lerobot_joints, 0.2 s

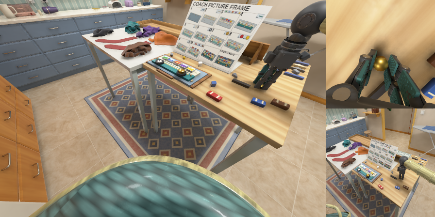R joints 135 46 57 106 -61 -85 -40, 681 -231 841, 0 0 -100, -100 0 0, 28. Torso joints 287. Base. Camera 110 29 1136, 62 25 -74, 38 -92 0
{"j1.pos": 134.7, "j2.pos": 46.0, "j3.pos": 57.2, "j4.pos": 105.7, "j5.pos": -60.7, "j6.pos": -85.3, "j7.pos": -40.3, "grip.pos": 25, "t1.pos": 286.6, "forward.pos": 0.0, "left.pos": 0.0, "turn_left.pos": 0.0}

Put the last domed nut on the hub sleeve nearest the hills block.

{"j1.pos": 135.9, "j2.pos": 45.6, "j3.pos": 57.8, "j4.pos": 104.5, "j5.pos": -59.4, "j6.pos": -86.8, "j7.pos": -42.2, "grip.pos": 0, "t1.pos": 286.7, "forward.pos": 0.1, "left.pos": 0.0, "turn_left.pos": 0.0}
